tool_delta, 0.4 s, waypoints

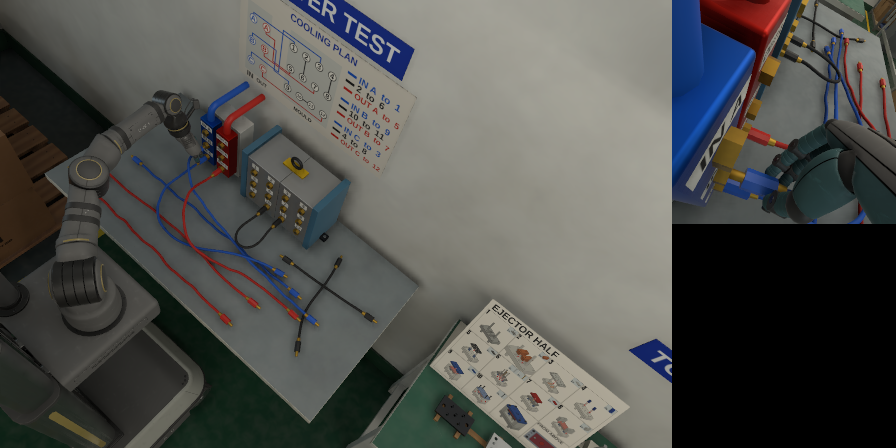R -201 1274 986, 1 93 38, 55 31 -78, 10, tips 9 25 105, 20 46 106, 4 47 107. Base. Camera 1392, 17 84 51, 98 -19 0

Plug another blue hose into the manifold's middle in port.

R502500501500500500490t506525491i496485493m500489494 B500500500
